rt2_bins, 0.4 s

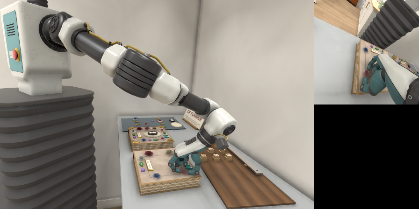R 173 -575 36, 0 1 -100, -45 89 0, 14, tips 18 26 107, 18 65 108, 6 45 63, -10 42 56, -22 42 51. Base. Camera -304 -778 398, 80 56 -23, 58 -81 5

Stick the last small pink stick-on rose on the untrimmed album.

0 128 128 134 128 128 128 217 128 129 128 128 128 128 128 128 129 128 128 129 128 128 128 128 128 128
